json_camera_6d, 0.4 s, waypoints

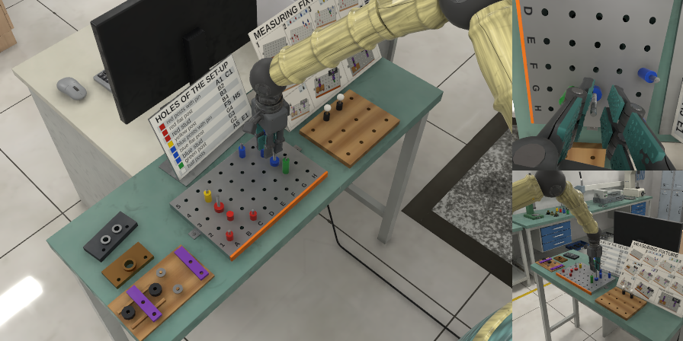R 34 -64 1449, 2 61 79, -54 -66 52, 20. Camera 1212, -3 -61 -79
{"arm": {"position": [0.034, -0.064, 1.449], "rotation": [-0.843, 0.438, -0.313, -0.538, -0.661, 0.523], "gripper": 0.020}}

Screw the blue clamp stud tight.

{"arm": {"position": [0.042, -0.061, 1.446], "rotation": [-0.237, 0.768, -0.595, -0.971, -0.178, 0.157], "gripper": 0.000}}
